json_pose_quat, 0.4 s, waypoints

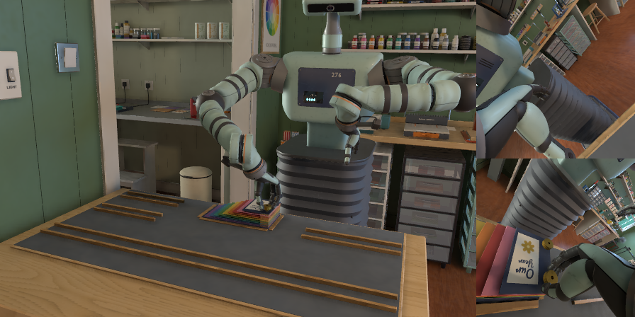R 452 -70 851, 0 0 -100, -82 57 0, 20, tips 12 23 104, 20 55 105, 6 56 105. L 329 130 981, -2 -4 -100, 100 1 -2, 81, tips 13 25 94, 18 -104 95, 3 -104 96. Base. Camera 1516 287 1267, -89 -38 -24, -39 92 2
{"right": {"position": [0.452, -0.070, 0.851], "rotation": [0.001, -0.466, 0.885, -0.001], "gripper": 0.020, "thumb": [0.012, 0.023, 0.104], "index": [0.020, 0.055, 0.105], "middle": [0.006, 0.056, 0.105]}, "left": {"position": [0.329, 0.130, 0.981], "rotation": [0.007, 0.703, 0.711, -0.023], "gripper": 0.081, "thumb": [0.013, 0.025, 0.094], "index": [0.018, -0.104, 0.095], "middle": [0.003, -0.104, 0.096]}, "base": [0.000, 0.000, 0.000]}

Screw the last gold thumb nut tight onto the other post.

{"right": {"position": [0.453, -0.070, 0.850], "rotation": [-0.002, -0.752, 0.659, -0.003], "gripper": 0.027, "thumb": [0.011, 0.020, 0.104], "index": [0.020, 0.059, 0.105], "middle": [0.006, 0.059, 0.105]}, "left": {"position": [0.330, 0.131, 0.980]}}
